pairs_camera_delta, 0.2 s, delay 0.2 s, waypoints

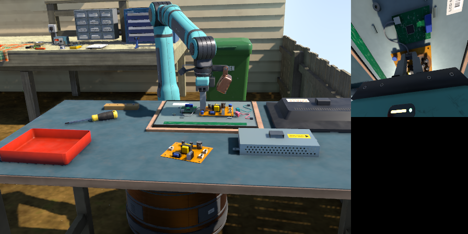R 108 -45 1311, 3 94 34, 14 -34 93, 16. Base. Camera 1296, -4 -94 -33

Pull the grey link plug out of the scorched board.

position x=+0 y=-10 z=-4 rotation rx=-0.2 ry=-0.4 rz=-0.3 grip=-16 | base forward=+0 left=+0 turn_left=+0.0
